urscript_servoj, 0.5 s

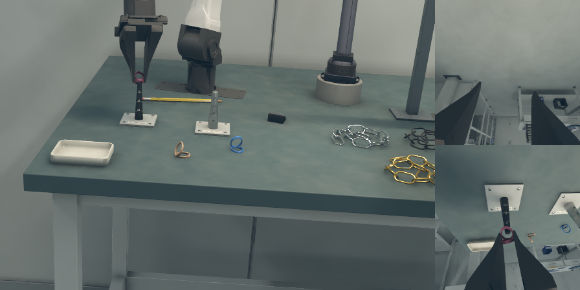R joints -21 -15 127 47 70 -41, 311 -366 86, 44 19 -88, -40 92 0, 17. L joints 1 50 36 67 93 -3, 596 298 116, 46 4 -89, 4 100 7, 75. Camera 1444 -16 412, -92 -16 -36, -19 98 7
servoj([-0.3749, -0.2673, 2.2126, 0.8255, 1.2214, -0.7209]) # right
rq_move(196) # right
servoj([0.0254, 0.8738, 0.6218, 1.1653, 1.6255, -0.0462]) # left
rq_move(0) # left

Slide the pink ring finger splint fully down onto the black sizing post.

servoj([-0.3729, -0.2400, 2.3210, 0.6872, 1.2204, -0.7199]) # right
rq_move(206) # right
